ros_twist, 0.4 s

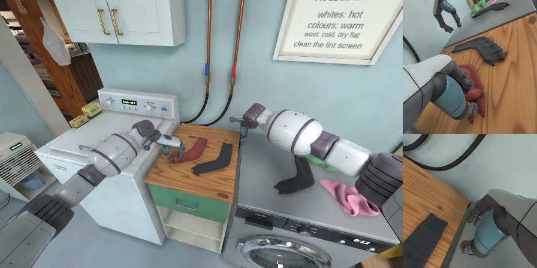R 909 -119 943, -1 1 -100, 100 -9 -1, 47, tips 21 24 153, 30 91 154, 5 92 154. L 766 252 874, 4 -7 -100, -46 89 -8, 21, tips 21 -34 153, 29 -75 155, 6 -77 155. Base. Head 9 37. Camera 161 13 1521, 79 12 -61, 15 -99 0

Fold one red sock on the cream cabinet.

right_twist: {linear: {x: 0.000, y: 0.000, z: 0.000}, angular: {x: 0.00, y: 0.00, z: 0.00}}
right_gripper: {position: 0.047}
right_thumb: {thumb_x: 0.000, thumb_y: 0.000, thumb_z: 0.000}
right_index: {index_x: 0.000, index_y: 0.000, index_z: 0.000}
right_middle: {middle_x: 0.000, middle_y: 0.000, middle_z: 0.000}
left_twist: {linear: {x: 0.006, y: -0.012, z: 0.000}, angular: {x: -0.04, y: -0.02, z: 0.00}}
left_gripper: {position: 0.005}
left_thumb: {thumb_x: -0.001, thumb_y: -0.014, thumb_z: 0.000}
left_index: {index_x: 0.000, index_y: 0.020, index_z: 0.001}
left_middle: {middle_x: 0.000, middle_y: 0.019, middle_z: 0.000}
cmd_vel: {linear: {x: 0.000, y: 0.000}, angular: {z: 0.000}}
head: {pan: 0.00, tilt: 0.00}
